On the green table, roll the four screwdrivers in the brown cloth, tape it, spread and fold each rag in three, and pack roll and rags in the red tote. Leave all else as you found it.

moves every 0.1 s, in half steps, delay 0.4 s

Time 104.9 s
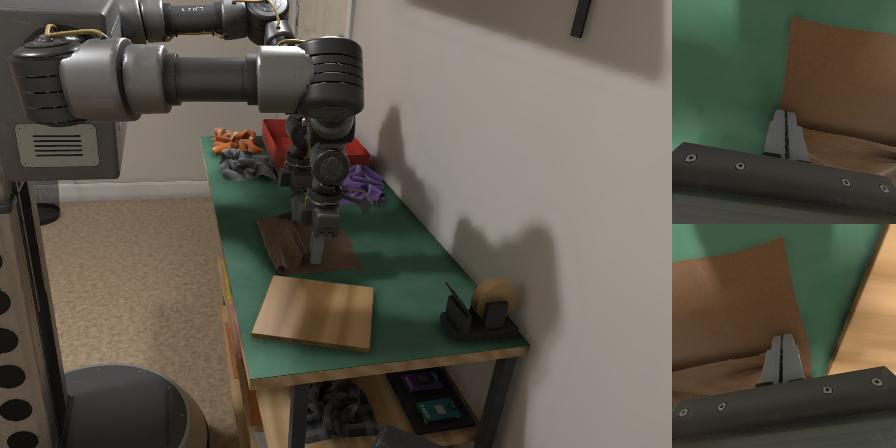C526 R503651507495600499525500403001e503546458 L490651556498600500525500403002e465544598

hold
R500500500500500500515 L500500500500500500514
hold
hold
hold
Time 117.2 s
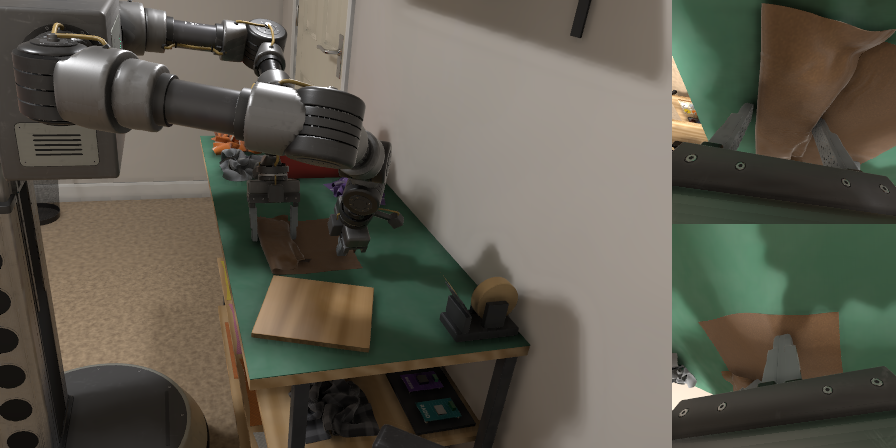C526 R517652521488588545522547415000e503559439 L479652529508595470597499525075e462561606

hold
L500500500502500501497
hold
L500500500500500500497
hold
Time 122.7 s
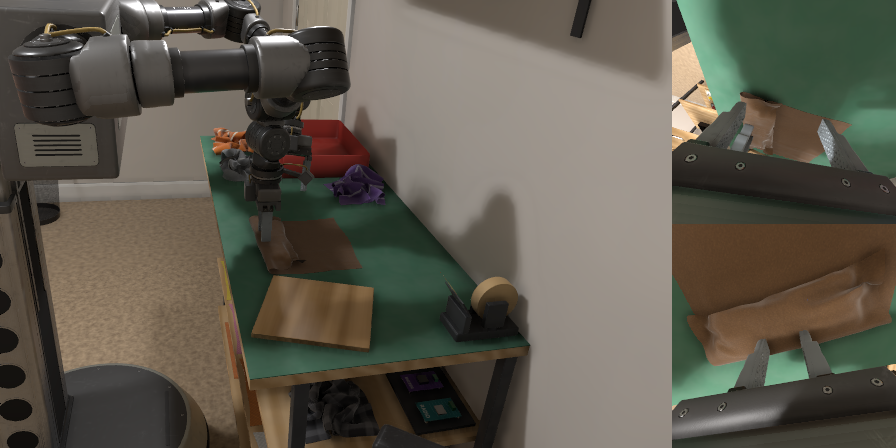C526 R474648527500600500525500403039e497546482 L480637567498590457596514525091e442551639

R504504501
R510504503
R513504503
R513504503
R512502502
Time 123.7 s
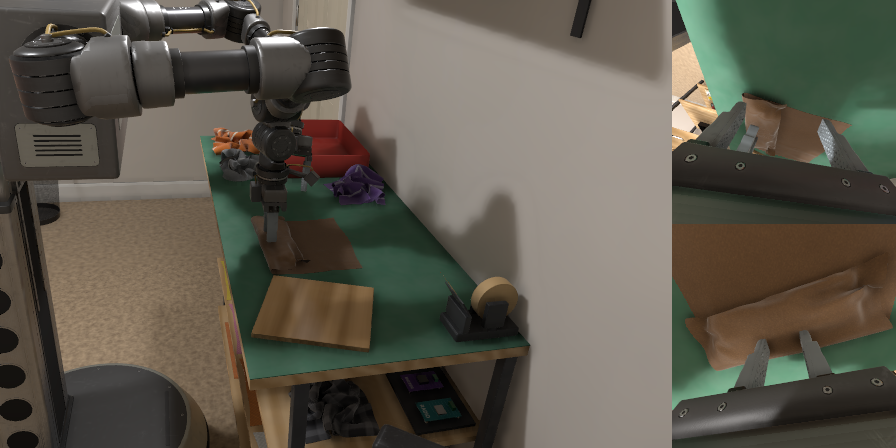C526 R477649528500600500525500403039e498546481 L481637567498590457596514525091e442551639

R512500502
R512500502
R512500502
R510500503
R507500504
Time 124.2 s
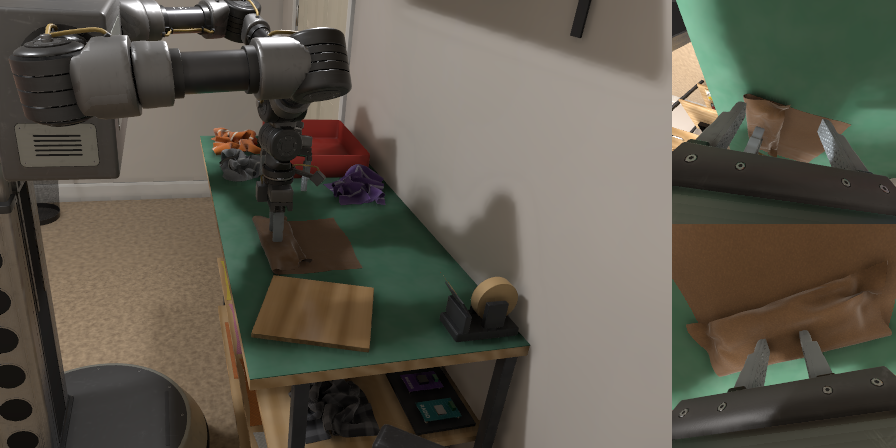C526 R480649529500600500525500403039e498546481 L481637567498590457596514525091e442551639

hold
hold
hold
L511506481494500495479
L525514461485498490460
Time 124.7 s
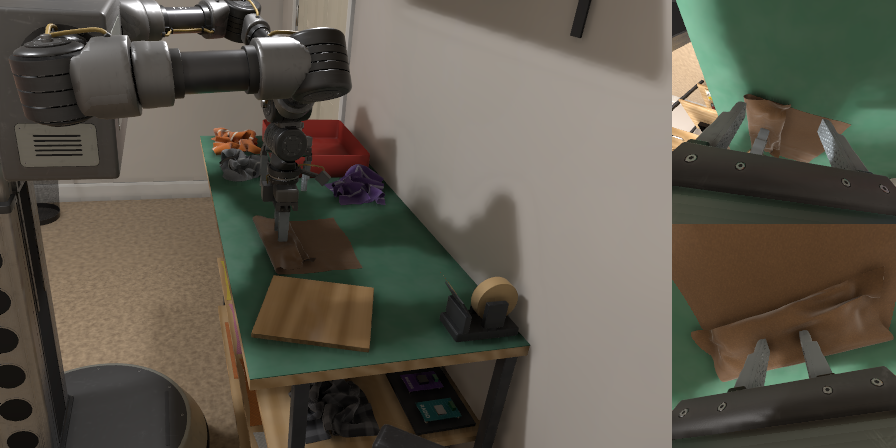C526 R483649530500600500525500403039e498546481 L481637567498590457596514525091e442551639

L530516452480498486460
L530514455479498485460
L529514456480498486460
L530516455480498486460
L529514454480498486464e502540491
L526514457480498486469
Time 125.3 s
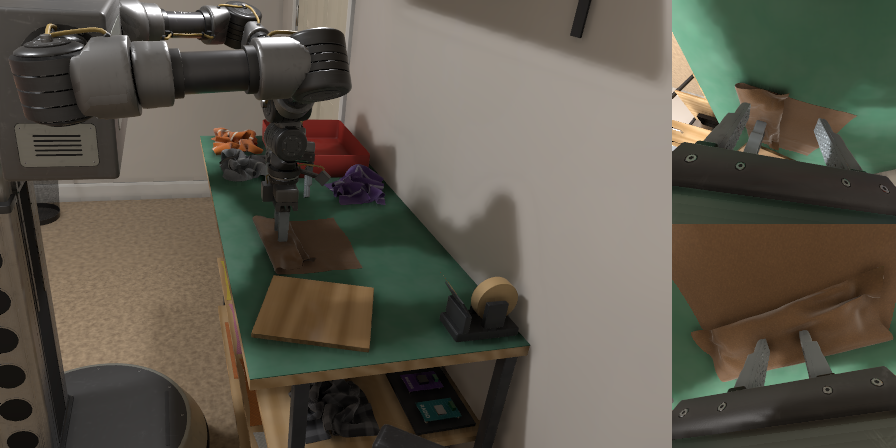C526 R483649530500600500525500403039e498546481 L485639561504586449596510524074e443556639

L521516463485498487500
L514518468489498491500
L506520474
L500522479
L499520483
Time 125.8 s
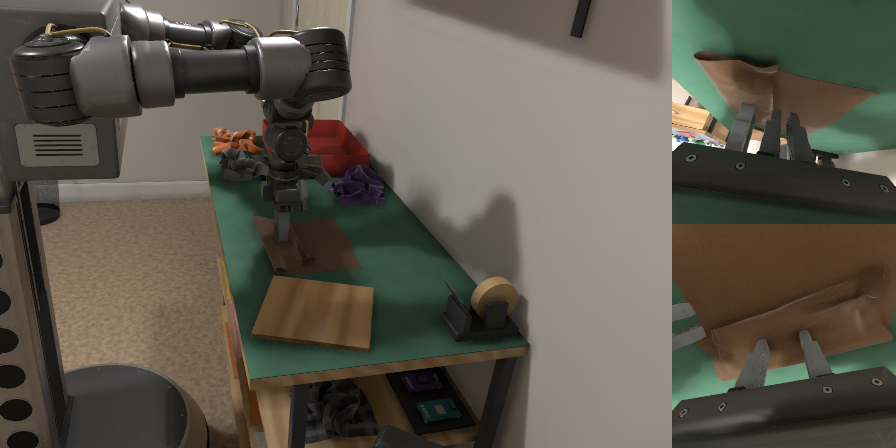C526 R483649530500600500525500403039e498546481 L493643549514575435597503524002e443567637

L498518487
L496514492
R498500499 L495512496
R494500498 L494506498
R491500498 L491502498
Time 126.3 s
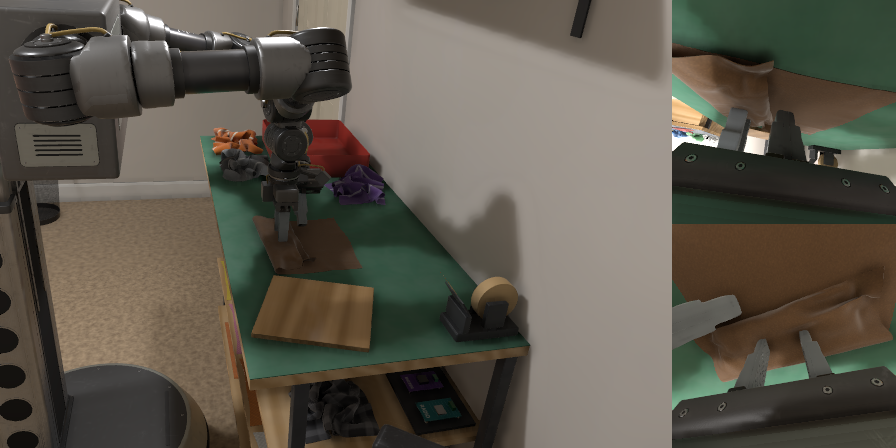C526 R483649530500600500525500403039e498546481 L494648542518571432597500525000e444574634

R490500497 L488500498
R487500497 L487500497
R487500497 L487498497
R487500497 L487498497
R487500497 L487500497
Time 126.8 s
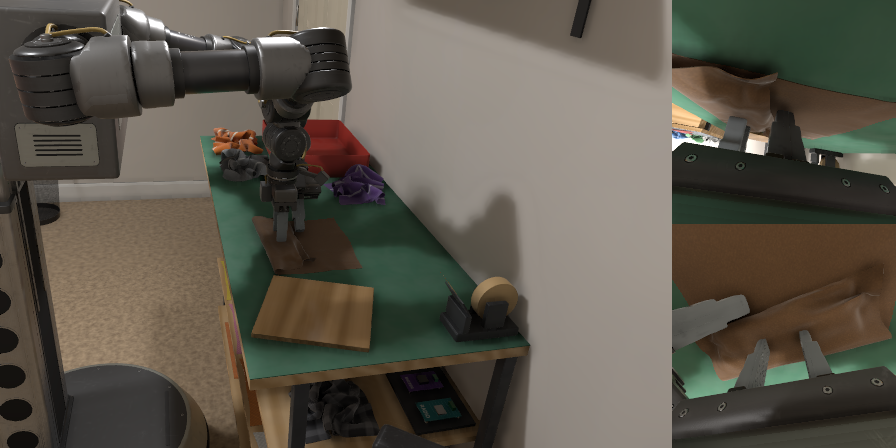C526 R482649530500600500525500403039e498546481 L493651541518571432597500525000e444577633

R487500497 L485500496
R488500498 L487500497
R490500497 L488500498
L493500496
R496500499
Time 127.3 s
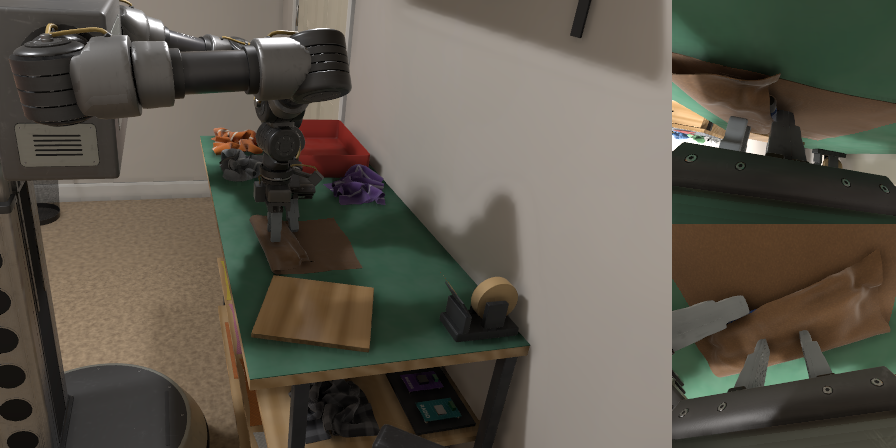C526 R479649529500600500525500403039e498546481 L490651540518571432597500525000e443577634

hold
R500500500
hold
R500498500 L502498501
R500494500 L506492505e504486501
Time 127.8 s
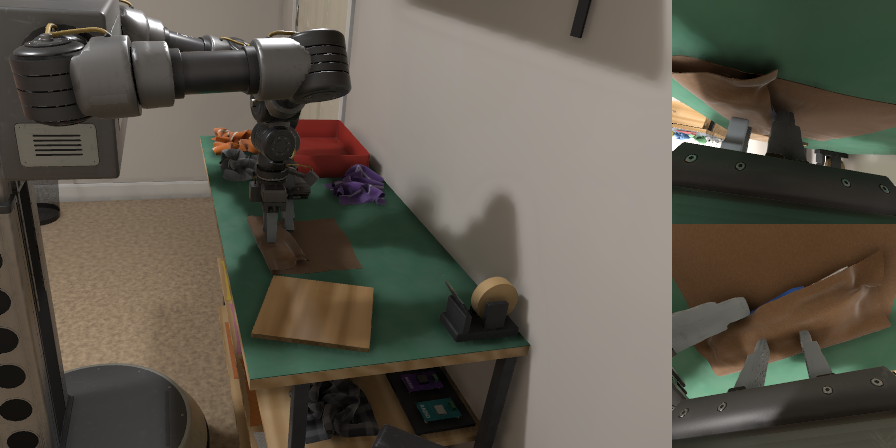C526 R477649528500600500525500403039e498546481 L487651539518571432597500525000e442578635

R500490500 L512486508
R500488500e497484503 L514484509500502500500
R500486500 L512484510503504500510
R500488500 L513484516511512493507
R501488498 L513484519517522489508
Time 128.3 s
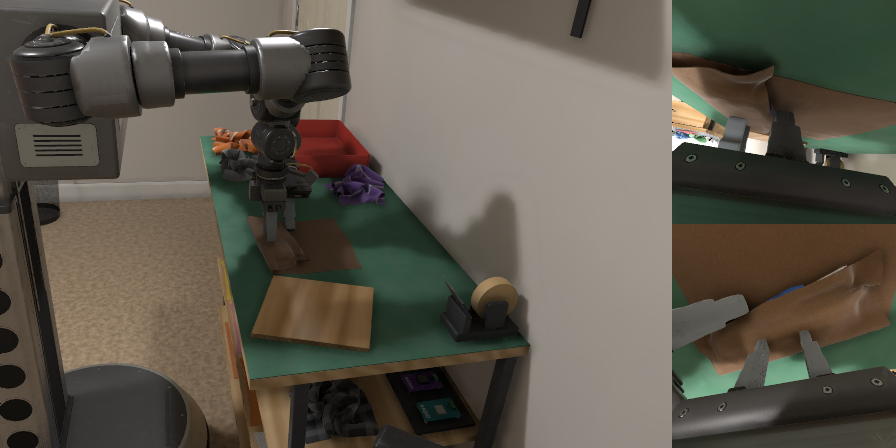C526 R477648528500600500525500403039e498546481 L488650540518571432597500525000e442577635

R504488495 L512484520522526487500
R508488494 L512482520523526485510
R515488492 L512482520523524485500
R520490488 L512484523522524487504
R527490484 L513484522522526487500
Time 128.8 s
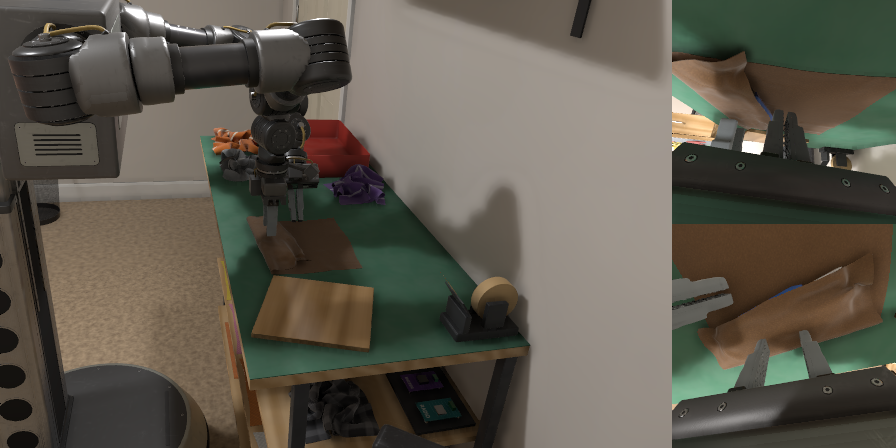C526 R477645528500600500525500403039e497543481 L491646544514576436599493514004e445569634

R532492480 L514484520522526487503
R537492478 L514486517520526488500
R538492477 L514490514518528491500
R538490477 L515496513516530493500
R539490478 L515500510515532494504
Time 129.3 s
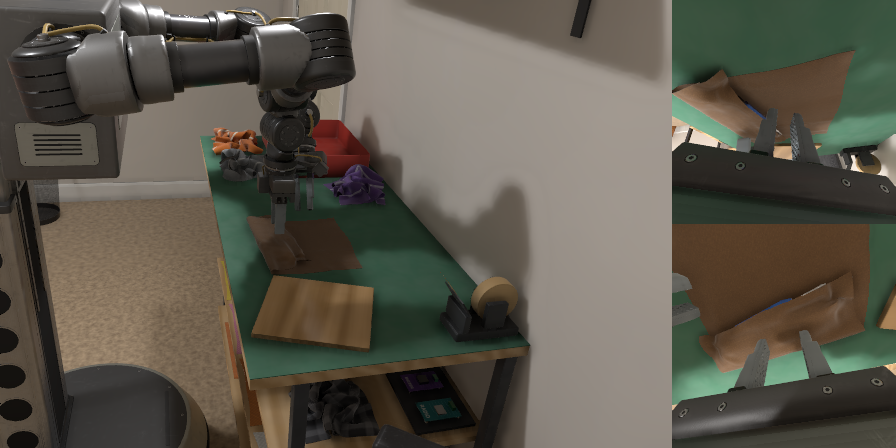C526 R481642525500600500525500403039e499540477 L494642549512585448598481490018e450557630

R539492478 L516500509517534496500e523466457
R539494478 L516500509517532496500
R541494480 L516498509517532496500
R541494482 L515500510517532496503
R542496488 L516500509515532494500
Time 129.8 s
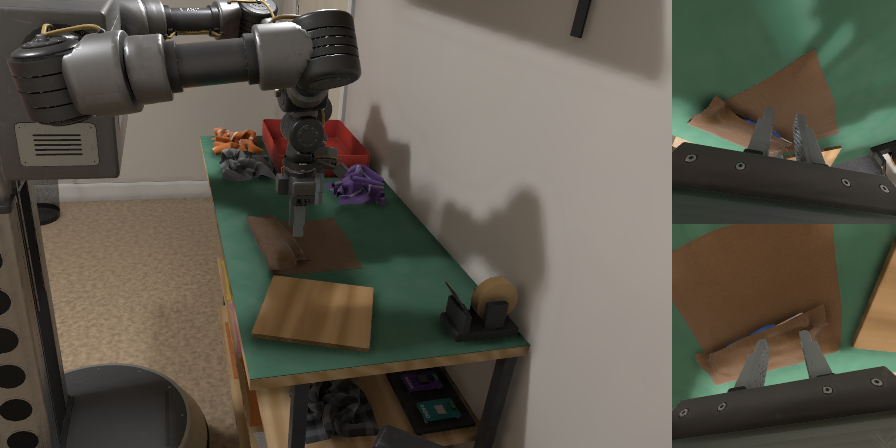C526 R493640519500600500525500403039e500538468 L499640553506592461588477458025e455549622

R545498491 L516500509515532494500
R545500493 L518500510517532496500
R546502495 L518500510517532496504
R545502496 L518500510514532496500
R545502499501500498497e498496509 L518500510514532496500
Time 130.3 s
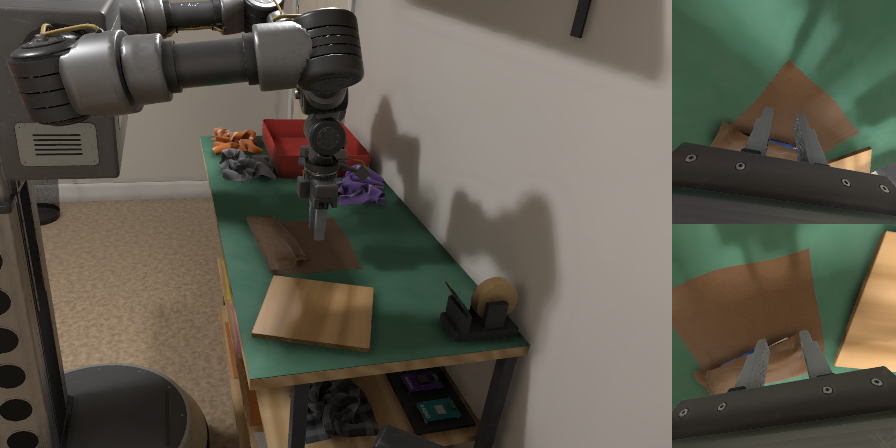C526 R504638515500600500525500403039e501537463 L503640556500597474570482431028e460542610

R545502499e498498509 L518500510517532496500e509498461
R545500499 L518498510517532496504e508506465
R547502498 L518498510517532496500e507508470
R543502499 L516500509515528494500e506504471
R526500501 L510500506508516496500e504506483
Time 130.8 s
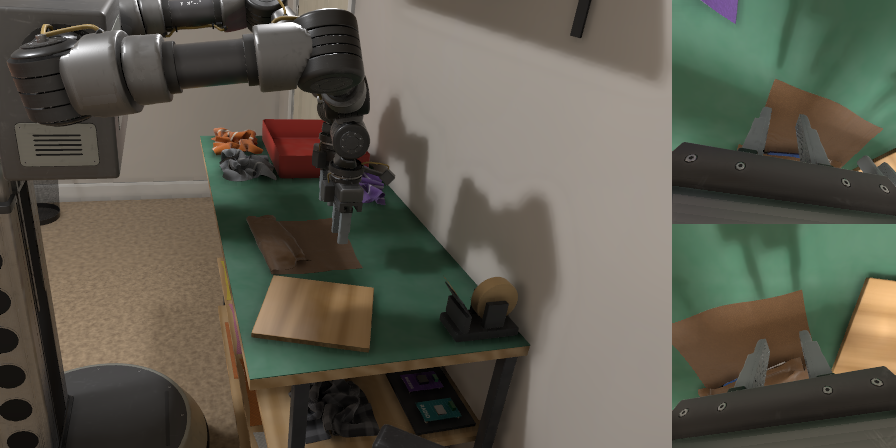C526 R516639514500600500525500403039e501537463 L508640558498599488546491412032e464538598

R507500501 Le501502496
hold
L498500499500500500500
R500504500 L501504498
R503520500 L504520495
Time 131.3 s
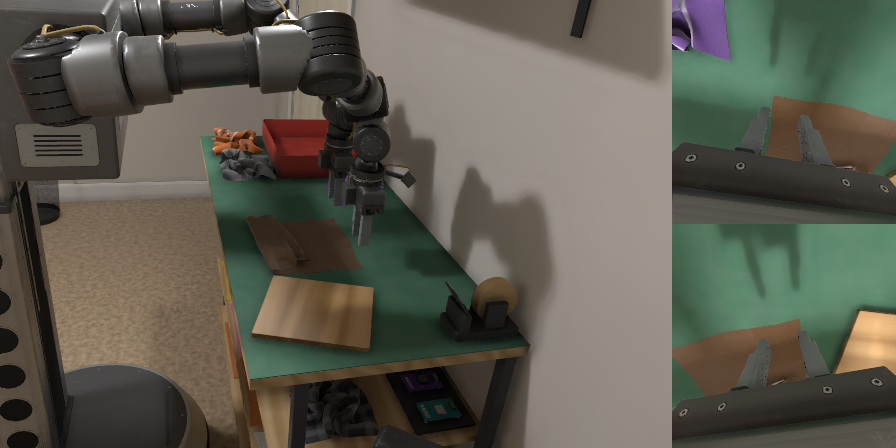C526 R525639513500600501525501403036e501539465 L512639560500600500525500403036e465540591

R504534498 L505534494
R504542498 L505540494
R505538497 L507540495
R504532498 L504532495e502538494
R503522500e502526501 L503524497e501532498
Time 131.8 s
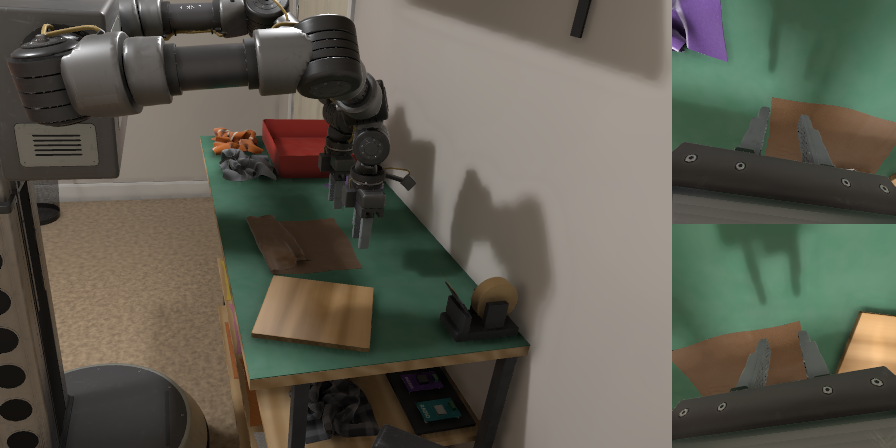C526 R526642513500600501525500403036e501540465 L512642560500600500525500403036e466541590

R499518502e503524497 L500516500
R499514502e503518497 L500514500
R498514499e501516498 L500514500
R501510498 L500512500
R500506500
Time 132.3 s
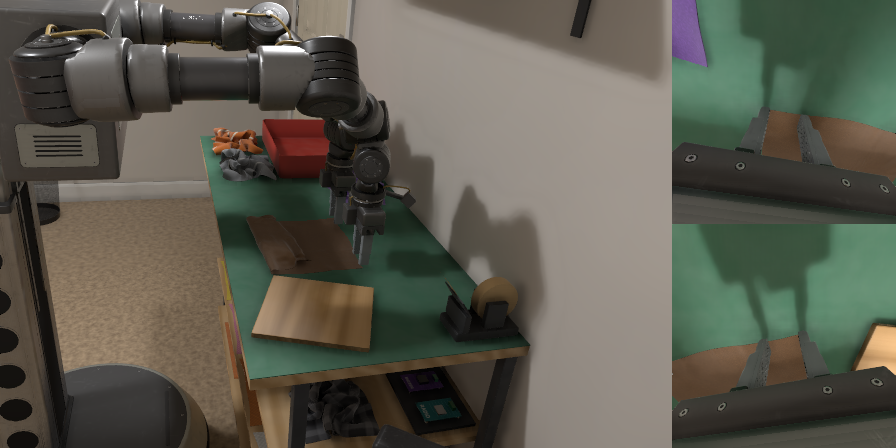C526 R527651513500600501525501403036e502547467 L514651559500600500525500403036e467550587

R500504500
hold
hold
R500504503500500500493 L500504497500500500493
R499504504500500500490 L501504496500500500490
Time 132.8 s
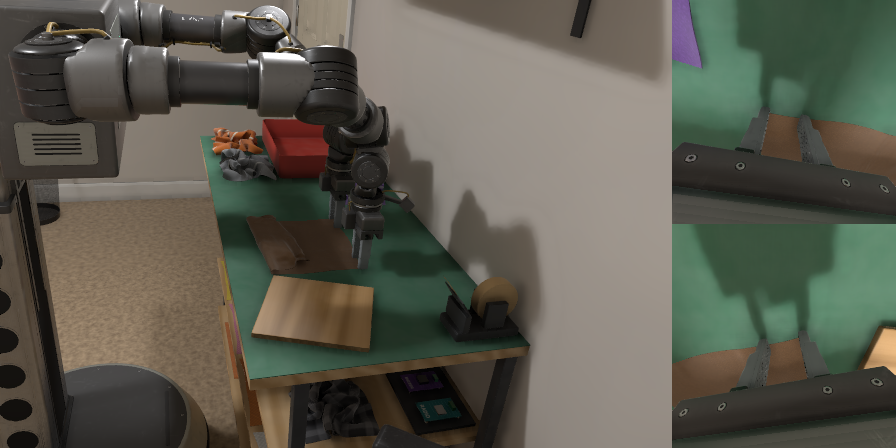C526 R527653513500600500525500403036e502551466 L514653559500600500525500403036e467552587

R499502504 L502504494
R498502506500500500494 L501504496500500500494
R499504507 L502504494
R499502507500498500496 L502504494500500500495
R499502507 L501504493
R498502506500500500495 L502504494500500500495
R498502506 L501504493
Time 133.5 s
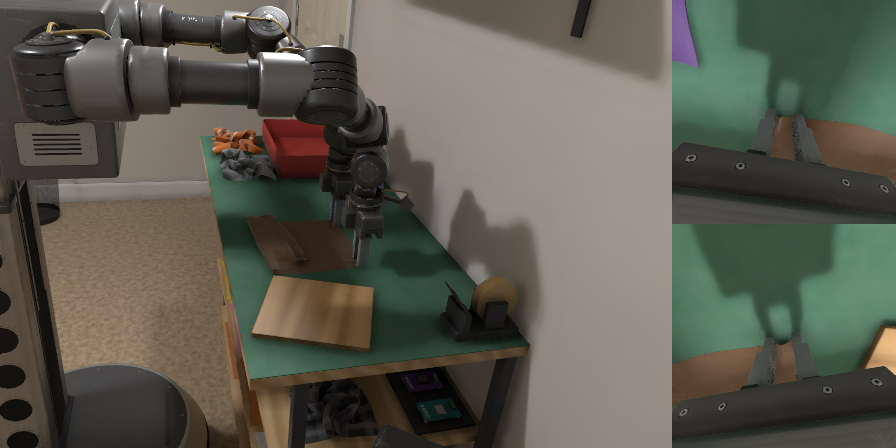C526 R526653514500600500525500403020e502551467 L514653558500600500525500403021e467552586

R499502504502500501497 L501504493500500500497
R500502506 L502504491
R500502506500500500497 L501504493500500500497
R499502507 L501504493
L502504494500500500505
